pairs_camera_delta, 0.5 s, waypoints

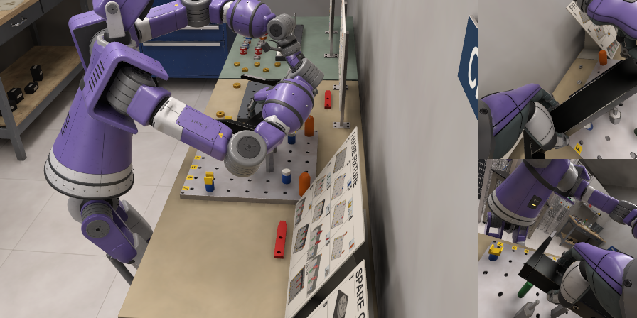R 71 -107 1545, -8 77 63, -80 -42 42, 42, tips 15 21 124, 23 79 125, 6 79 126, -10 43 56. L 189 -201 1677, -8 77 63, -80 -42 42, 42, tips 15 -16 125, 24 -74 125, 7 -74 125, -11 -43 56. Base. Camera 924, -6 -83 -55

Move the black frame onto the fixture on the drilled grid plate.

R: position x=+33 y=+25 z=-36 rotation rx=-0.5 ry=-10.5 rz=-6.5 grip=-14 thumb thumb_x=+6 thumb_y=+42 thumb_z=-17 index index_x=-2 index_y=-24 index_z=-6 middle middle_x=-1 middle_y=-22 middle_z=-8 ring ring_x=+0 ring_y=-1 ring_z=+1 | L: position x=-3 y=+14 z=-17 rotation rx=-0.6 ry=-10.0 rz=-7.0 grip=-15 thumb thumb_x=+5 thumb_y=-46 thumb_z=-17 index index_x=-3 index_y=+24 index_z=-7 middle middle_x=-1 middle_y=+23 middle_z=-9 ring ring_x=+0 ring_y=+0 ring_z=+0 | base forward=+0 left=+0 turn_left=+0.0
